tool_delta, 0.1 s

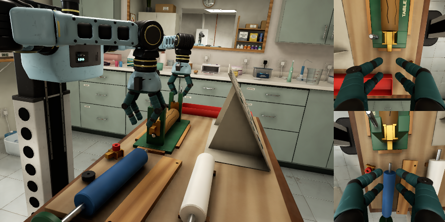R -50 198 589, 1 100 4, 95 0 -30, 27, tips 19 -21 131, 19 22 131, -19 22 130, -19 -21 131. L 70 199 995, -2 100 -6, -96 0 27, 26, tips 18 21 131, 19 -21 131, -19 -22 131, -19 21 131. Base. Camera 340, 2 28 96, 100 -6 0

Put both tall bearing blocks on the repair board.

R547503498500502498473t500510497i500485495m500485495r500515495 L513500504500500500499t500501500i500500500m500500500r500500500
